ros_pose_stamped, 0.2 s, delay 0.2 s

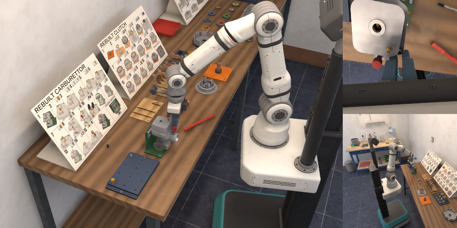R 449 99 984, 0 -1 -100, -3 -100 1, 8. Base. Camera 287 1340 2119, 11 -75 -66, -99 -14 0
pose: {position: {x: 0.4486, y: 0.0987, z: 0.9843}, orientation: {x: 1.000, y: -0.014, z: 0.002, w: 0.003}}
gripper: {position: 0.0075}
base: {forward: 0.0000, left: 0.0000, turn_left: 0.000}

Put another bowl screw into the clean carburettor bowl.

pose: {position: {x: 0.4486, y: 0.0987, z: 0.9841}, orientation: {x: 1.000, y: -0.014, z: 0.002, w: 0.001}}
gripper: {position: 0.0135}
base: {forward: -0.0001, left: 0.0000, turn_left: 0.000}
